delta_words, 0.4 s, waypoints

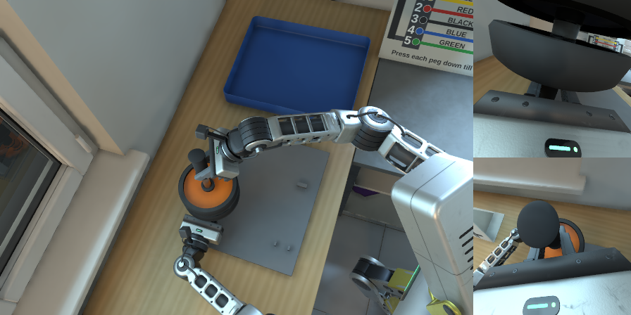R -179 956 422, -68 73 -5, -8 0 100, 27. L -175 1165 423, 33 -1 95, 95 0 -33, 32. Base. Camera 1246, -8 90 42, 100 9 0

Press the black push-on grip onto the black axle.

R down 41 near 1 tipaway 0 close 8 L right 1 down 3 tipaway 0 close 32 B500500500
